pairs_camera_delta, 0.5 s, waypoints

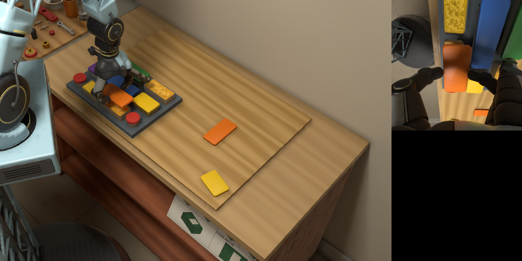R -270 -126 1613, -1 66 76, 68 -55 49, 51, tips 0 -41 164, 30 108 170, 0 34 160, -30 117 164. Base. Camera 1243, 2 -66 -75

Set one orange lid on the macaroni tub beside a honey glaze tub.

position x=-12 y=+14 z=+16 rotation rx=-0.1 ry=+0.1 rz=+0.7 grip=-3 thumb thumb_x=+0 thumb_y=+1 thumb_z=+0 index index_x=+0 index_y=+5 index_z=-4 middle middle_x=+0 middle_y=-2 middle_z=+0 ring ring_x=+0 ring_y=+2 ring_z=-1 | base forward=+0 left=+0 turn_left=+0.0
